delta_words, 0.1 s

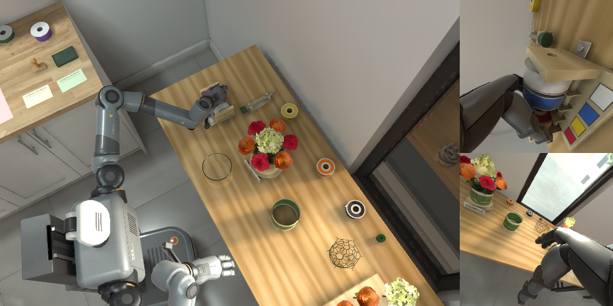R -116 1257 117, 0 100 1, 97 0 23, 96, tips 17 -13 122, 29 106 123, 6 107 125, -18 107 121. L -146 1502 895, -33 70 63, -88 1 -47, 84, tips 17 3 123, 28 -97 125, 6 -97 125, -13 -40 66. Base. Camera 1558, -4 93 37, 100 4 0

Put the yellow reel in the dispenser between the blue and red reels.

R right 0t500500500i500500500m500500500r500500500 L right 1 up 23 near 1 open 12t500508499i501493500m500491500r500500500 B500500500
